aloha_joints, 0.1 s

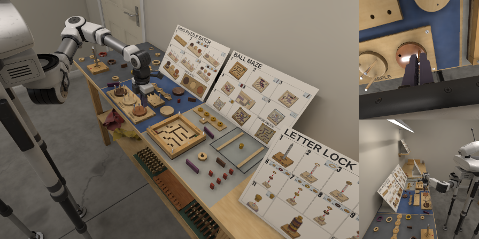R joints -55 105 87 133 77 82 103, 582 -74 73, 0 0 -100, 0 -100 0, 5. Torso joints 612. Base. Camera 181 -800 696, 49 57 -66, 78 -63 4
[-0.966, 1.833, 1.518, 2.314, 1.343, 1.434, 1.805, 0.04, 0.612, 0.000, 0.000, 0.000]

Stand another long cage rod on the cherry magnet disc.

[-0.967, 1.833, 1.518, 2.314, 1.343, 1.434, 1.804, 0.18, 0.612, 0.000, 0.000, 0.000]
